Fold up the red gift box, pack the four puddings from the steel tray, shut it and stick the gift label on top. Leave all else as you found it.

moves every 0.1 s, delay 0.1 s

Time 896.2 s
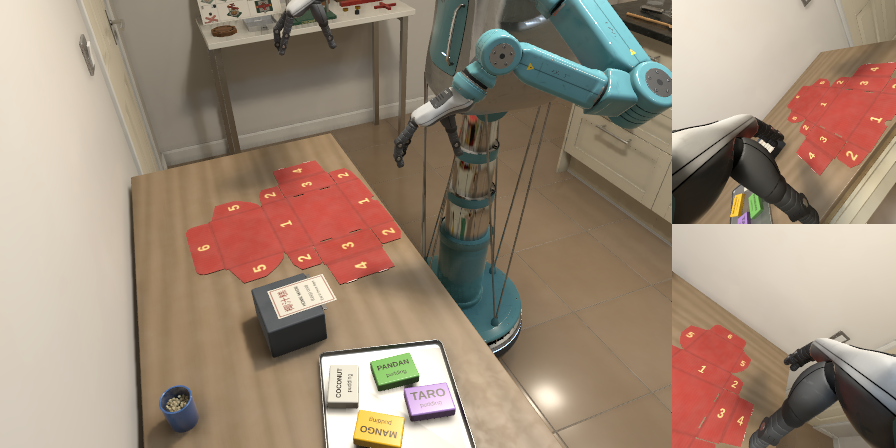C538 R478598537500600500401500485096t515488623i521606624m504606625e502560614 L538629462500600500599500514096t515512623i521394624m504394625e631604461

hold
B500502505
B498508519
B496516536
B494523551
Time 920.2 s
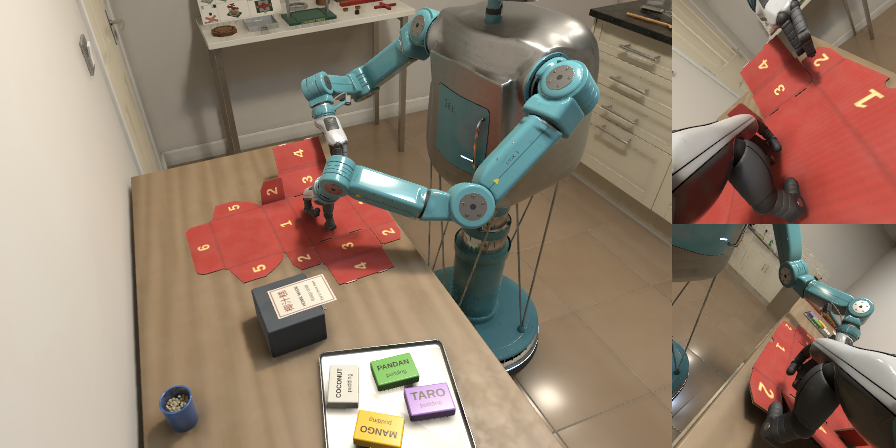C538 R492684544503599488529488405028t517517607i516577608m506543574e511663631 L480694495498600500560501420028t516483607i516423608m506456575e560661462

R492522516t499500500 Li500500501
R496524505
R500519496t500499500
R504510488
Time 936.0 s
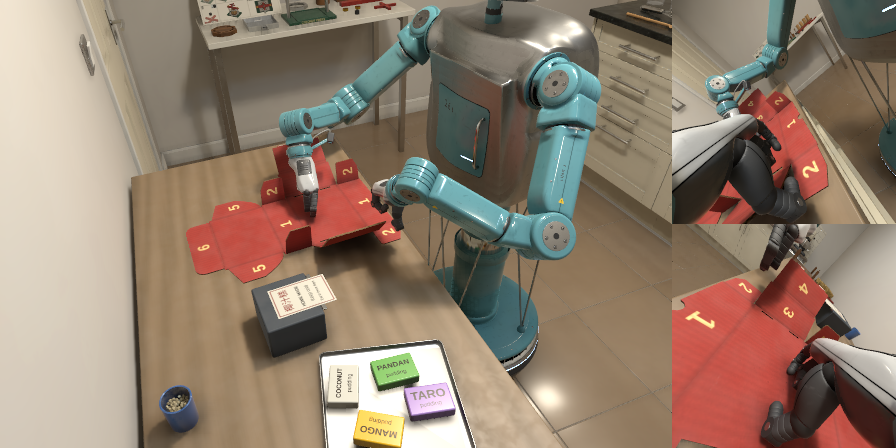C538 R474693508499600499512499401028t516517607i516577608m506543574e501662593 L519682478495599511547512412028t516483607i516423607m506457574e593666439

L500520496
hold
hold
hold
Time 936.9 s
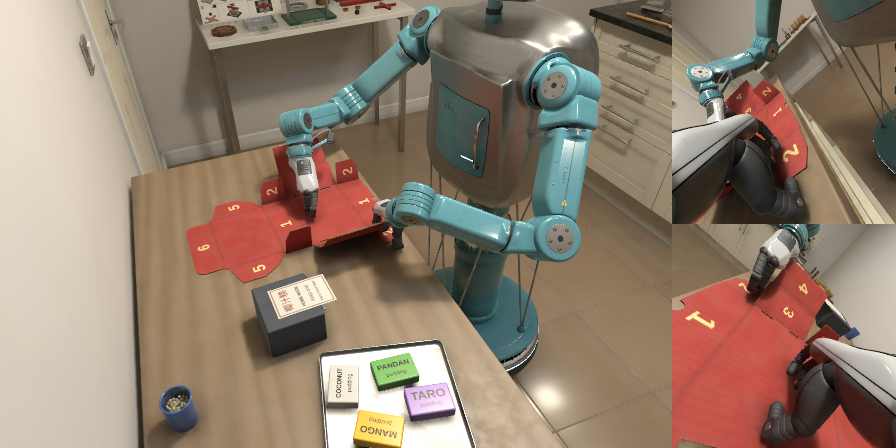C538 R474693508499600499512499401028t516517607i516577608m506543574e501662593 L520693477495599511545512411028t516483607i516423607m506457574e597669441

L495501507
L496497505
L497492504t500499500
L497485505
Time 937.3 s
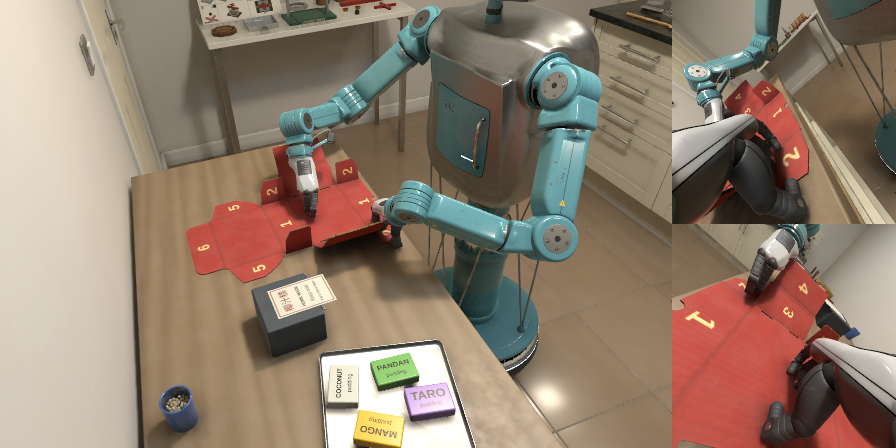C538 R474693508499600499512499401028t516517607i516577608m506543574e501662593 L519693479495599510545512412030t516485607i516423607m506457574e596669442

L496481507t500497499
L494480510
L494482510t499496498
L499493499e498500501
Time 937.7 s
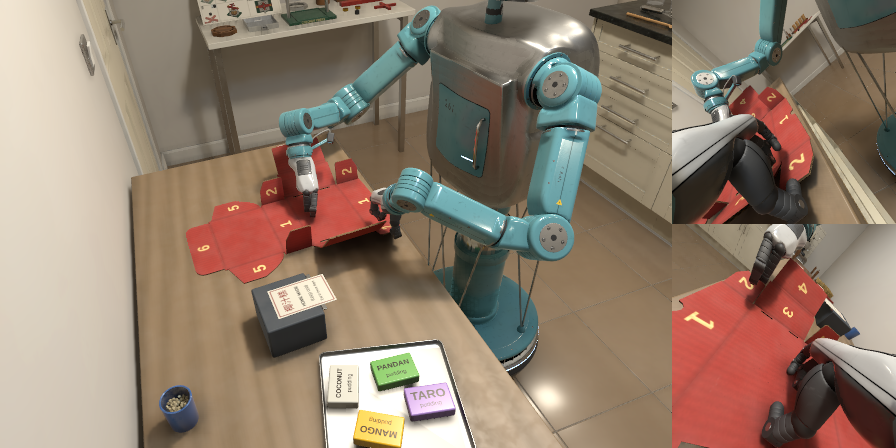C538 R474693508499600499512499401028t515517607i516577608m506543574e501662593 L518686481495599510545512412031t517485608i516423607m506457574e592668441

L505506485t499496498
Rt500499501 L507518481t499499499
L505524488t500501500
Rt501499501 L499522499t500502501
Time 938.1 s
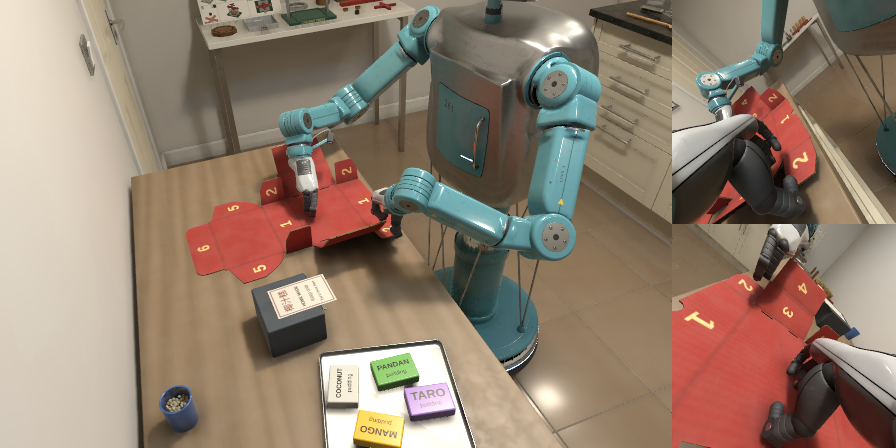C538 R474693508499600499512499401028t515517606i516577608m506543574e501662593 L519685478495599511545512411026t516481606i516423607m506457574e595668441

Ri499506502 L495515506
L492506513
L491498517
L492488517
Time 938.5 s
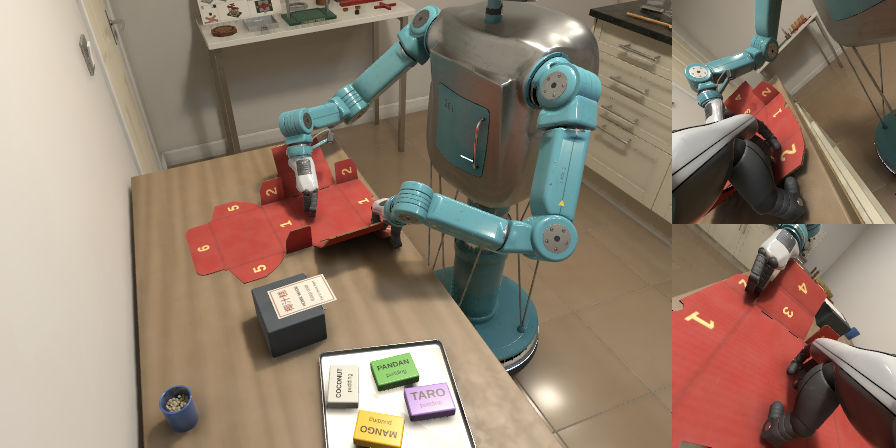C538 R474693509499600499512499401028t516517607i516577608m506543574e501662593 L519693479495599511545512411028t516483607i516423607m506457574e595670443

Ri499505502 L493481514
L492478514
Rt500499500 L490482518
L488489521
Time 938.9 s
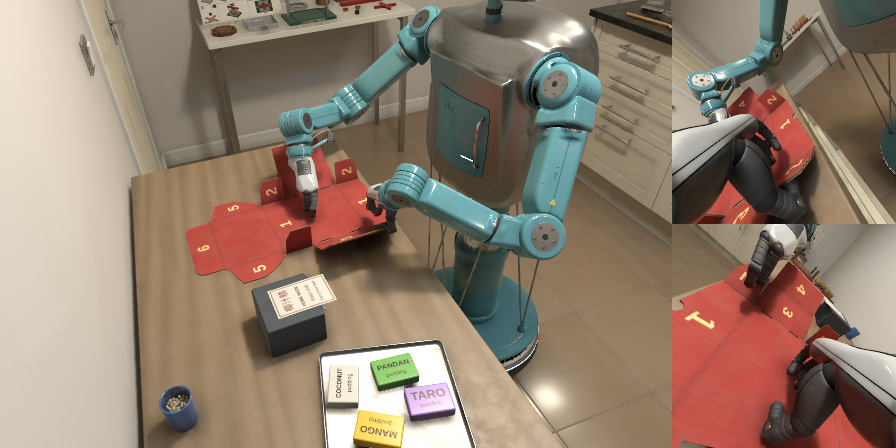C538 R474693509499600499512499401028t516517607i516577607m506543574e501662593 L516687485495599511545512412028t516483607i516423607m506457574e590669444

L487496524
Rt500499501 L488504524t501500499
L489510522
Ri499504503 L491514517
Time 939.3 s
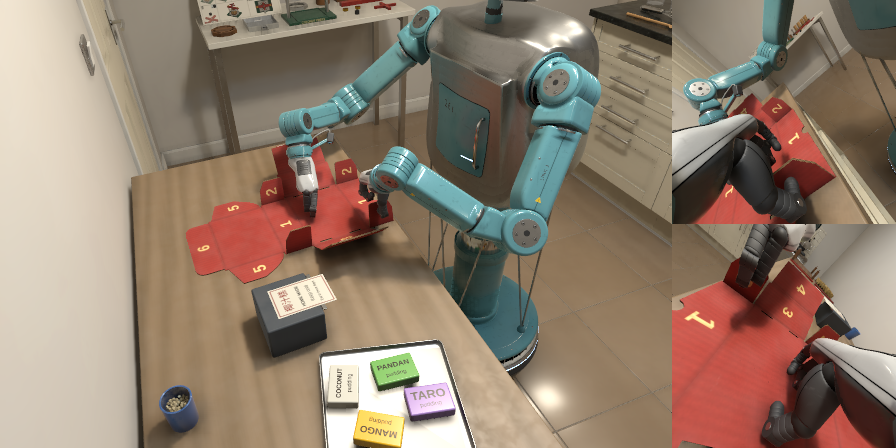C538 R474693509499600499512499401028t515517606i516577607m506543574e501662593 L512684496495599511545512411028t516483607i516423607m506457574e583669449

L492516513
L494516509
L496514507t499500500
Rt500499501 L497510504
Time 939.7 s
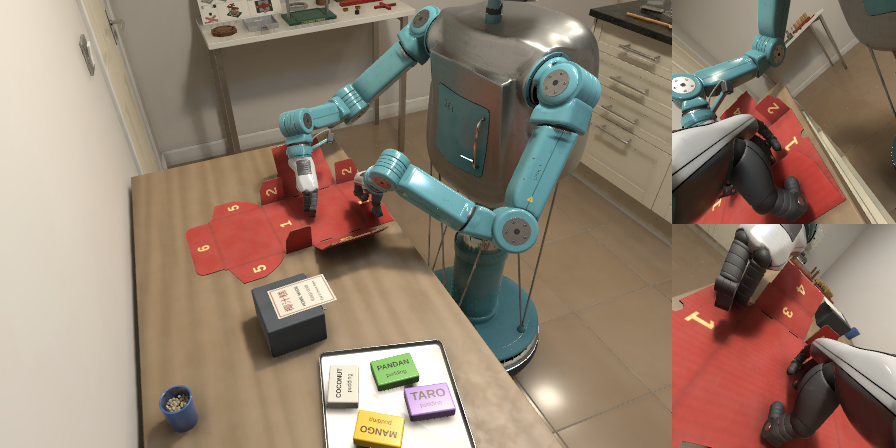C538 R474693509499600499512499401028t516517607i516577607m506543574e501662593 L509689503495599511545512411028t517483606i516423607m506457574e581671453

L498505501
L499486499502500501500
R501510500t499499501 L499466497503499501500
R503498494 L499455496503499502500
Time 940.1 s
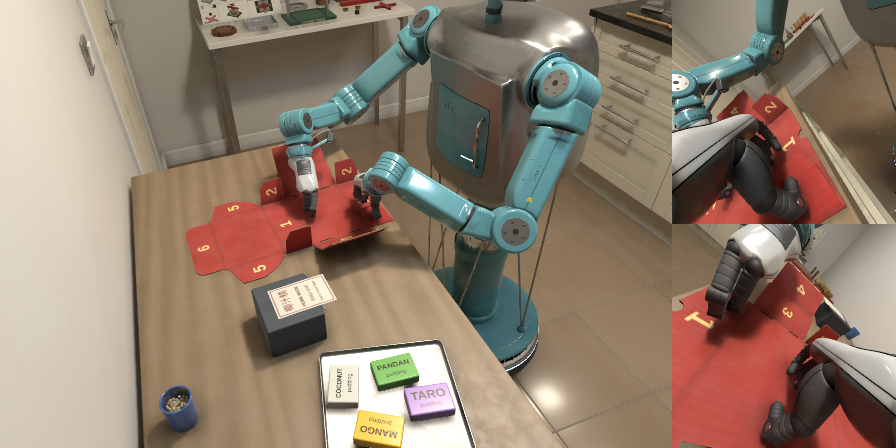C538 R474693509499600499512499401028t516517607i516577608m506543574e501662593 L509689504494599512545513412028t516483606i516423607m506457574e581672453

R505486485501499499500 L503456497503499502500e490491495
R509484473500497500500 L520470500503501505500
R512489466500495500500t501501499i500497498 L536487504504504509500
R514496462500494500500i501496498 L537506504503504508500
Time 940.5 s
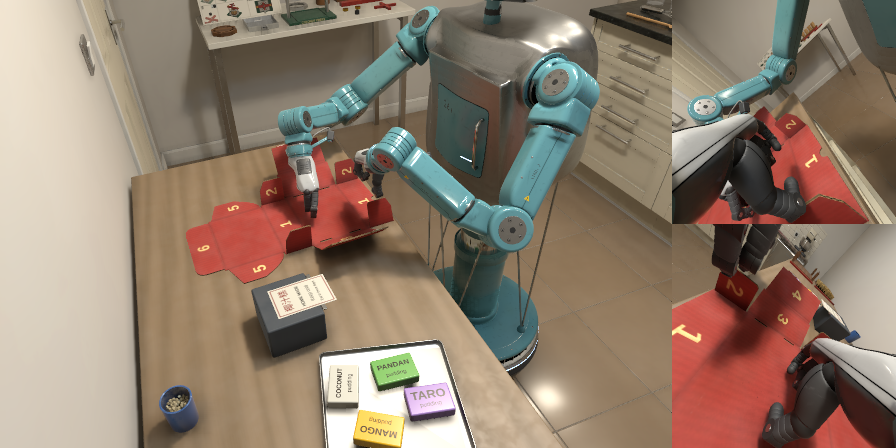C538 R475689503500600500514500401031t515516608i515581610m506543574e500660587 L511673503490598516545519413028t516483606i516423607m506457574e579669451

R512500463500495500500i501496498 L526518502502503506500
R508510476 L514525501
R504518490 L507526500
R501520498 L502518500
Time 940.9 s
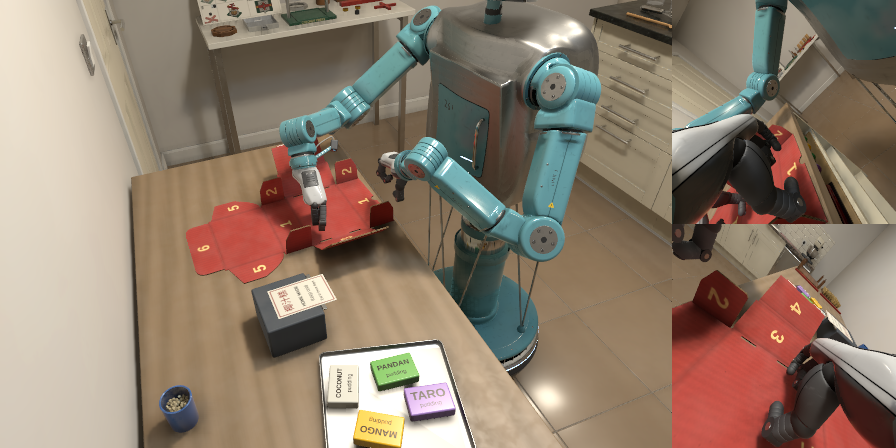C538 R479690489500600500520500402028t516517607i516577608m506543574e501656574 L523678504482596520539526412028t516483606i516423607m506457574e594674449

R500517500 L500508500
R500512501
hold
hold
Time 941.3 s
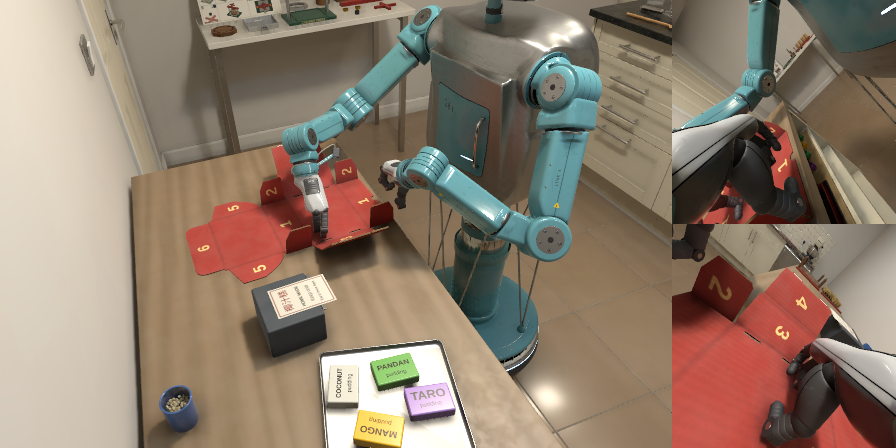C538 R480693488499600499520499402027t516517606i516576607m506543574e502657574 L524682504482596520539526411028t516483606i516423607m506457574e597675450

L497504499
Ri499501501 L495508499500499500500
R500512500 L493507498
L493504497
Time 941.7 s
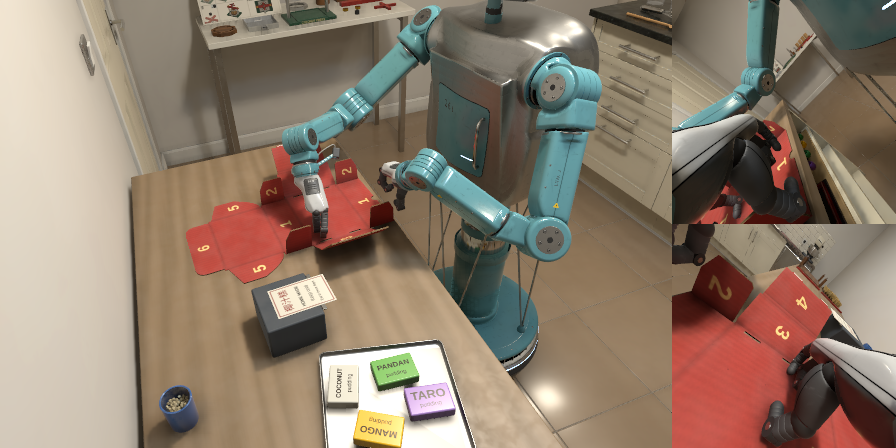C538 R480693488499600499520500402027t516517606i516576607m506543574e502657574 L523684504482596520539526412028t516483606i516423607m506457574e597676450

Rt501499500 L493502496
L494502496
L494497496
L492492496
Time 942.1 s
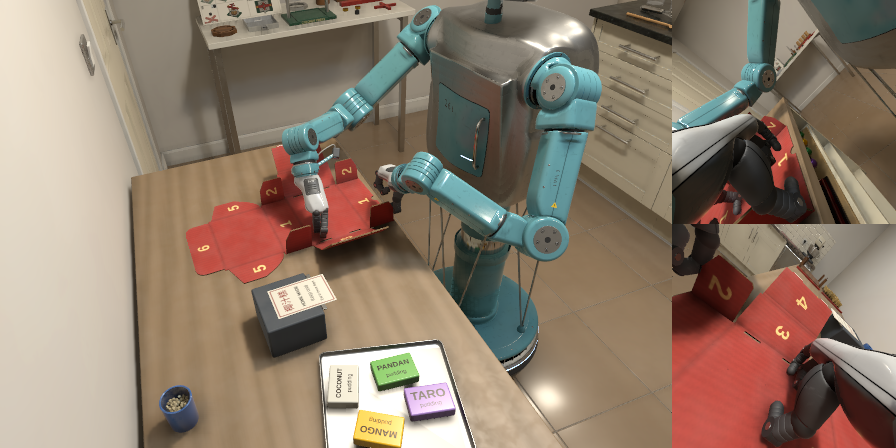C538 R480693488499600500520500402028t516517606i516576607m506543574e502657574 L521685503482596520540526412028t516483606i516423607m506457574e596675450

L490489495
Ri499502502 L489489494
L486488493
L484488492t498500500
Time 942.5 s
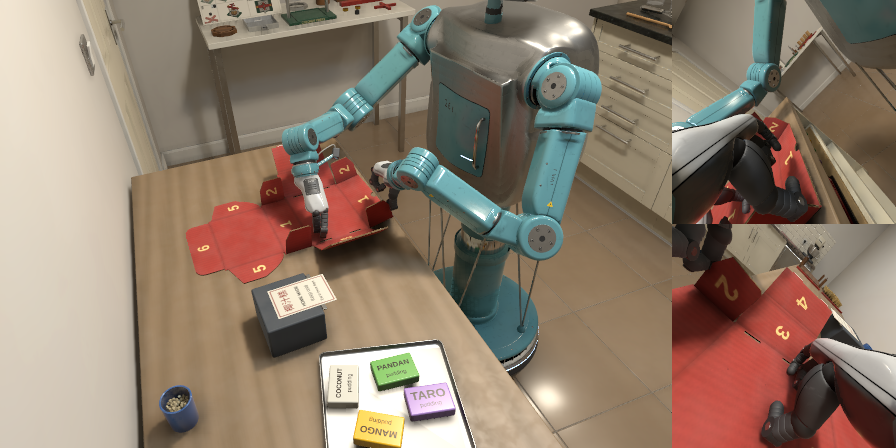C538 R479693488499600499520500402028t516517606i516576607m506543574e502657574 L518681502482596520540526412028t518483607i516423607m506457574e592674450

Rt500499501 L483489491t497500500e483494500
L482491490t496500500e483494501
Rt501499501 L481493490
Ri499503502 L480495490t495500500
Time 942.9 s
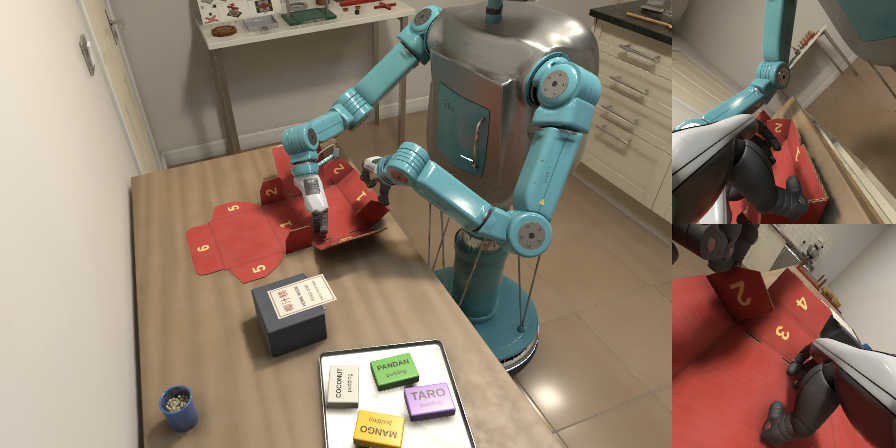C538 R479693488499600499520499402028t516517607i516576607m506543574e502657574 L513677500482596520540526412028t518483607i516423607m506457574e586671450

L479498490
L479501490
L480504490t496500500
L481505490
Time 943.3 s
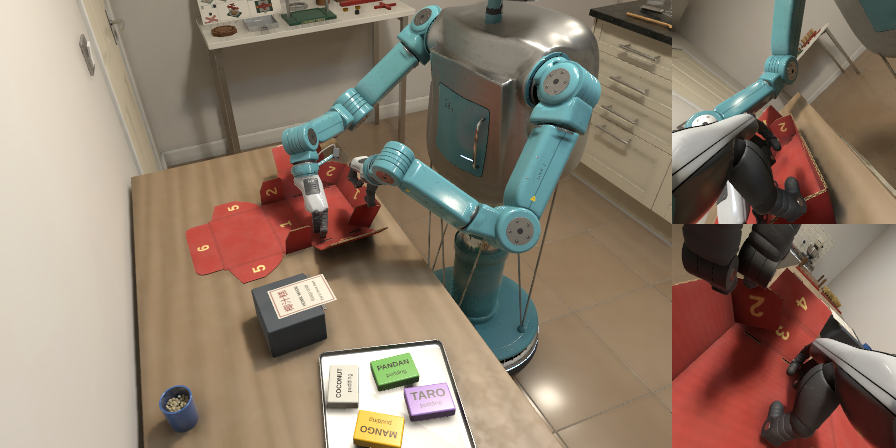C538 R479693488499600499520499402028t516517607i516576607m506543574e502657574 L504674496482596519540525412028t516483607i516423607m506457574e579668450

L482507491
L484508492
L487508493t499501500
L490506495t500501500
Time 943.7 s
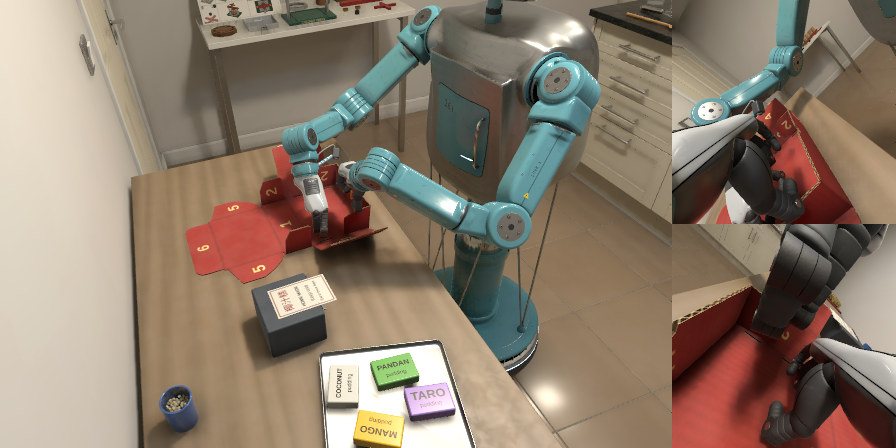C538 R479693488499600499520499402028t516517607i516576607m506543574e502657574 L497676494482596519540525412028t514483607i516423607m506457574e575666450

Rt500499500i499504501 L497494498t501501500
R500509502 L504480501
R498492504 L505465503t501500500
R496472507i499504502 L503459504t501500500
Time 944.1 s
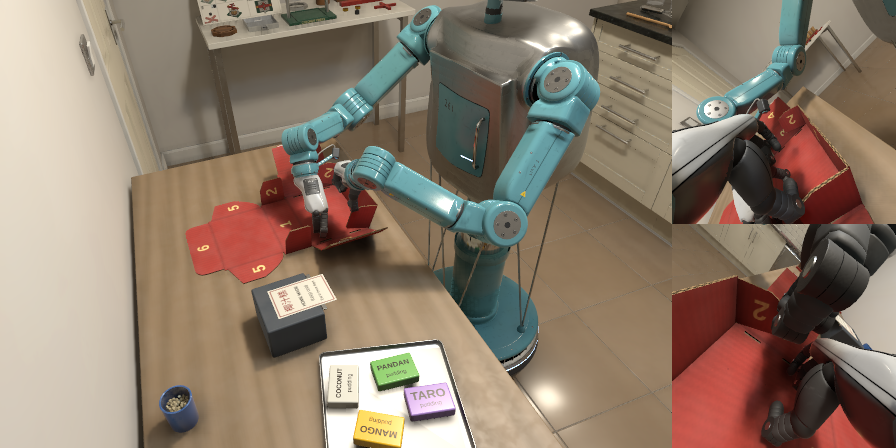C538 R479693488499600499520499402028t516517607i516576607m506543574e502657574 L496674493482596519540525412029t514483607i516423607m506457574e573664450

R494453508i500500501 L501470503t501500500
R492451509499500500500i500497499 Lt501500500
R477465510496502501500t500501500
R460480512492505501500 L500501500
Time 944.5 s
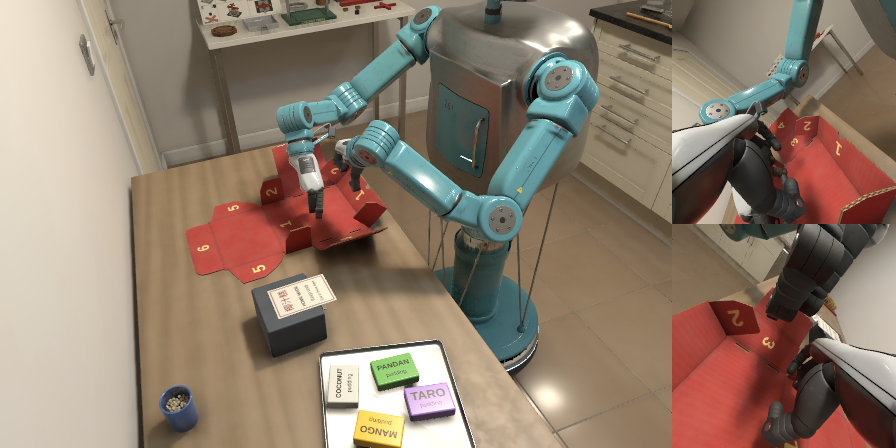C538 R477678491500600499520499402030t516516607i516579609m506543574e498652575 L497661494482596520540525412029t515483607i516423607m506457574e569660449

R451489514490507501500i500499500
R450490514490507501500
R450490513490507502500
R451491513490507502500
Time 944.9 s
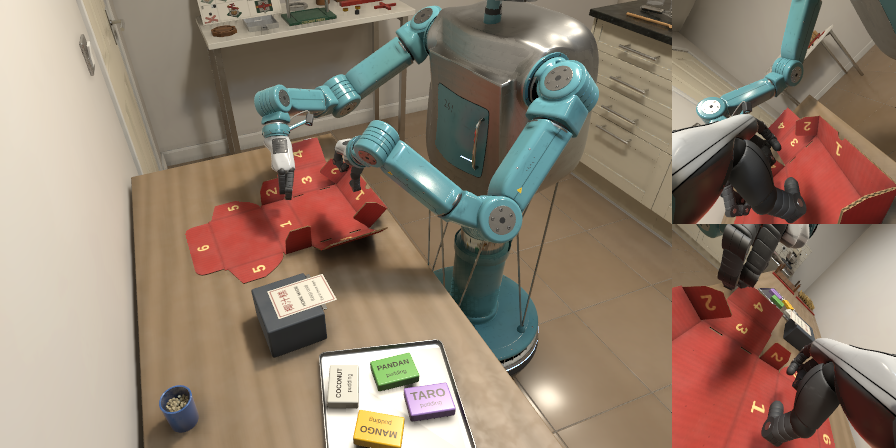C538 R459671497497599487512487402028t516517607i516577608m506543574e494649581 L497661494482596520540526412029t516483607i516423607m506457574e569660449

R452500513491506502500
R457508511493504501500
R474509506496502501500
hold
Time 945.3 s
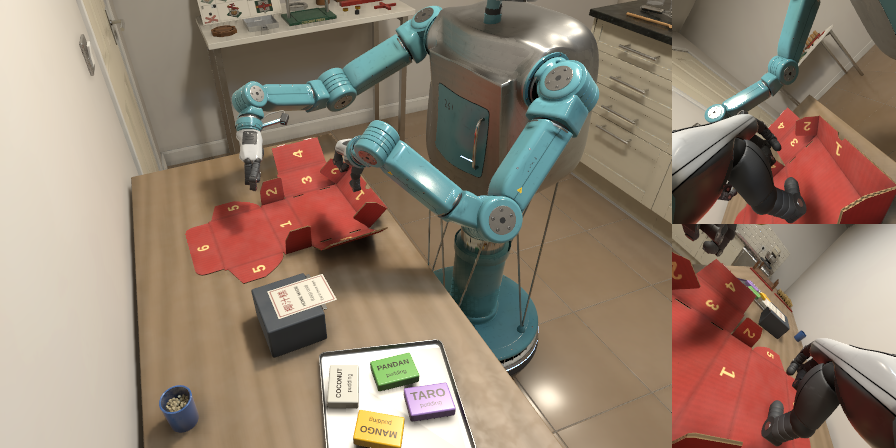C538 R440670502493597475504475403028t516517607i516577608m506543574e492645582 L497661494482596520540526412029t516483607i516423607m506457574e569660449

hold
hold
hold
hold
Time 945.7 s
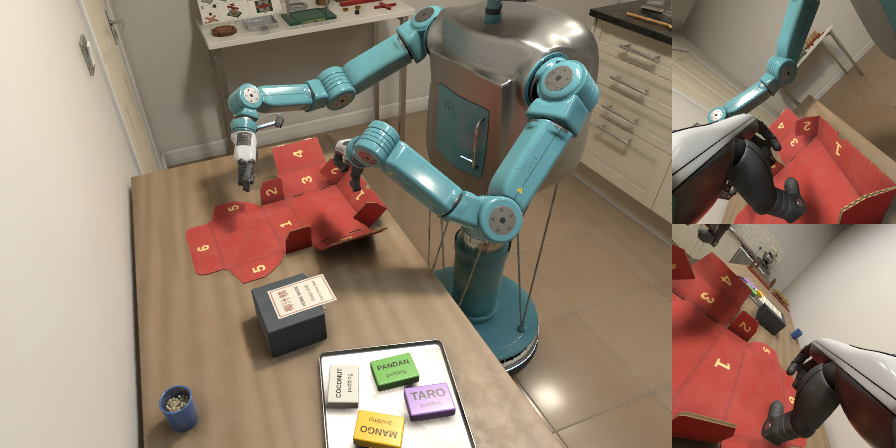C538 R438671503492596474504474404028t516517607i516577608m506543574e492644582 L497661494482596520540526412029t516483607i516423607m506457574e569660449

hold
R501500500 L501500500
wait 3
Lt504498501i500497502m500500501
Lt527485504i500482507m499501515
Lt546465497i503457504m497472545
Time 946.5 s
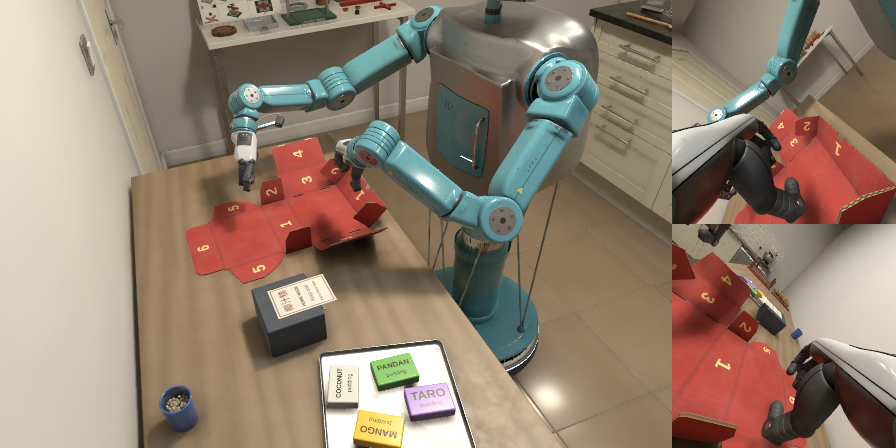C538 R438671503492596474504474403028t516517607i516577608m506543574e492644582 L497661494482596520540526412029t516483607i516423607m506457574e570660449

Lt548446483i506448495m497419544
Lt527437469i508459488m499398515
Lt499443467i509476485m501421488
Lt486464479m501464481
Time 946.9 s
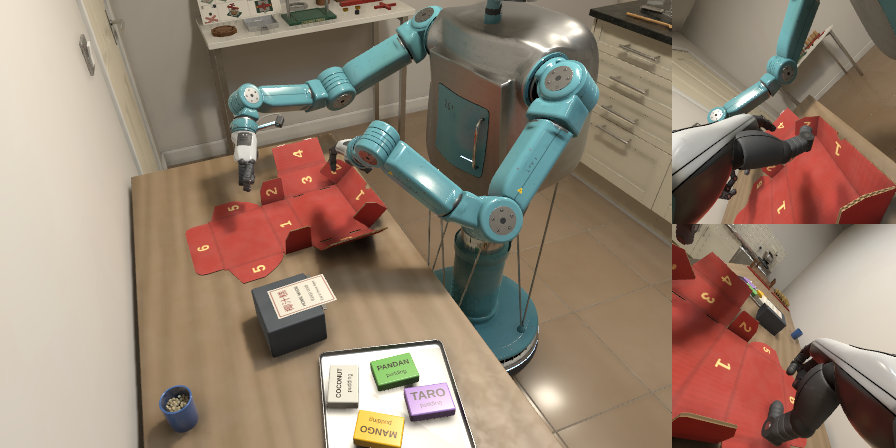C538 R438671503492596474504474403028t516517607i516577608m506543574e492644582 L497661494482596520540526412040t572433596i521369608m503387625e570660449

Lt488484491i503498498m500491493
Lt494497500i499516510m500508505
Lt501503503i497541514m500532513
Li497551505m501552508
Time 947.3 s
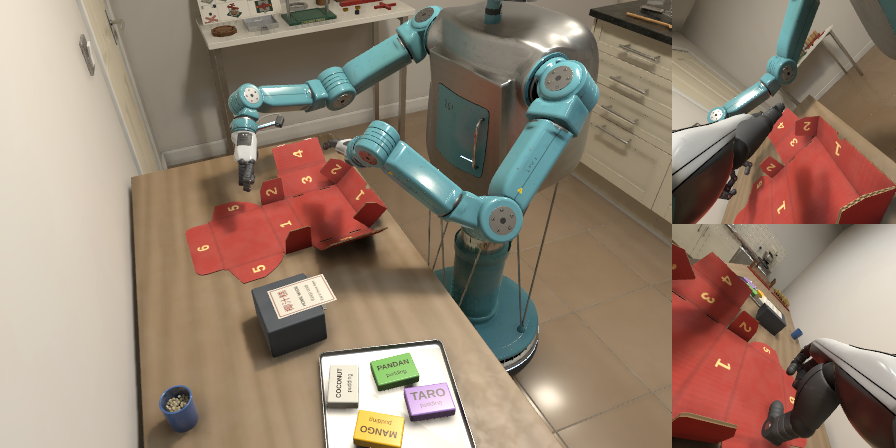C538 R438671503492596474504474403028t516517607i516577608m506543574e492644582 L497661494482596520540526412024t560398574i526363603m504354609e570660449

Lt504505503i498541495m501550497
Lt504503502i499520494m500530493
Lt503502501i500508496
Lt501502502i500503498m500504497
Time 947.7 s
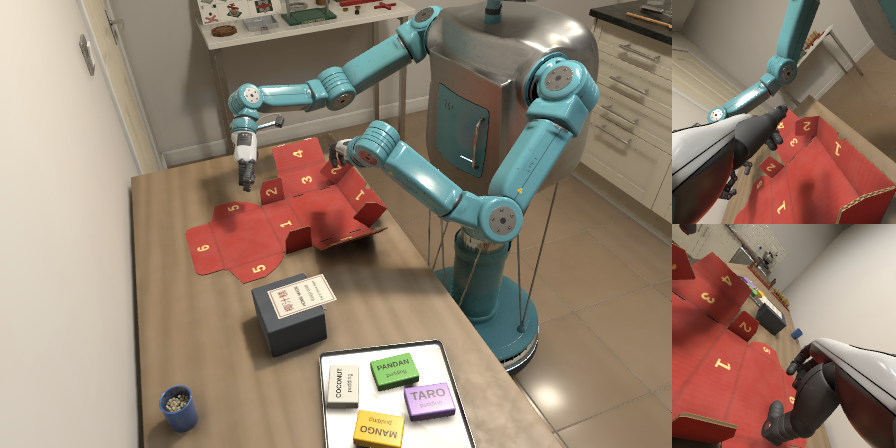C538 R438671503492596474504474404028t516517607i516577608m506543574e492644582 L497661494482596520540526412000t563403578i523417607m505412614e570660449

hold
L499502502497500498500
L496505505491500494500
L494507508487500490500
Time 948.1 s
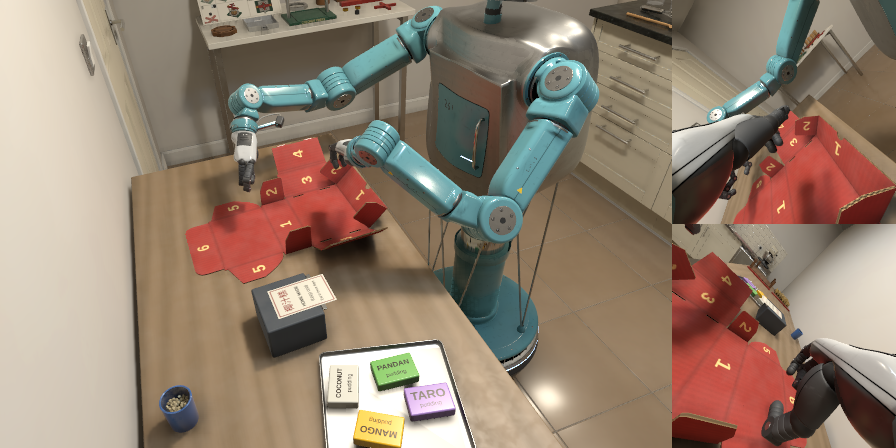C538 R438671503492596474504474403028t516517607i516577608m506543574e492644582 L497661494483597518540524411000t564404580i523420605m505416611e569660449

L493508509485500489500
L493508509485500489500
L492507510485500489500e476477507
L492509510485500490500e477473505
